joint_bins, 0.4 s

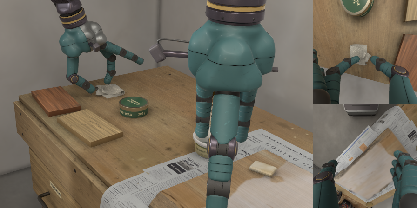R joints -27 51 -9 78 -13 58 -62, 751 57 234, 0 0 -100, 0 100 0, 202, tips 0 -119 232, 37 116 235, 0 116 235, -37 116 235. L joints 75 26 7 114 -1 4 -29, 311 811 51, 24 22 -94, -69 -64 -33, 40, tips 0 36 231, 37 -163 208, 0 -32 233, -37 -162 208. Torso joints 231. Camera 740 -569 598, -14 90 -40, 99 17 3

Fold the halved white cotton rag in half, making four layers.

128 128 128 128 128 128 128 255 128 128 128 128 128 128 128 128 128 128 128 128 128 130 128 127 128 126 128 53 128 128 129 128 127 127 128 126 129 128 127 127 128
